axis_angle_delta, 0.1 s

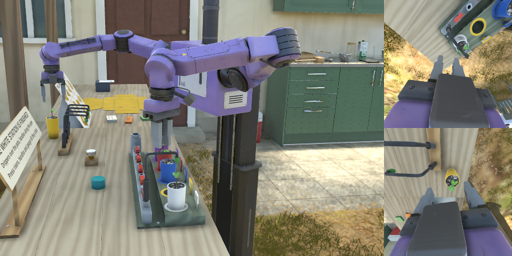R 496 -585 195, -1 2 -100, 98 -19 -1, 76. L 474 376 259, 0 0 -100, -96 -27 0, 26. Base. Camera 1025 1349 626, -53 -80 -28, -84 55 2

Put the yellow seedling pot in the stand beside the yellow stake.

right position: 0.5 -1.9 -2.9; rotation: -0.75 -0.29 -0.59 1.1
left position: 0.0 0.0 0.0
base: 0.0 0.0 0.0
